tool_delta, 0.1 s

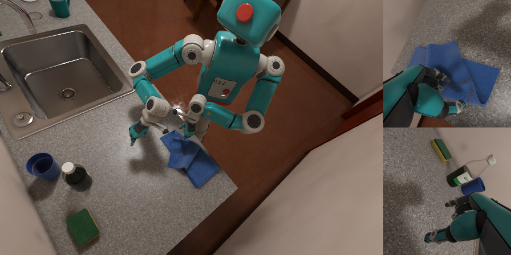R -43 691 326, 0 100 0, -75 0 -66, 33, tips 10 2 84, 10 60 84, 4 29 49, -7 27 43, -14 26 39. L 121 719 391, -27 93 26, -22 -32 92, 21, tips 10 -10 82, 10 -52 83, 4 -29 49, -6 -27 43, -14 -26 39. Camera 787, 19 85 50, 98 -22 0

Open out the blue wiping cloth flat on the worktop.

R511494502500500492503t500498499i500501499m500499500r500500500l500500501 L497477486502494517500t500501500i500500500m500500500r500500500l500500500
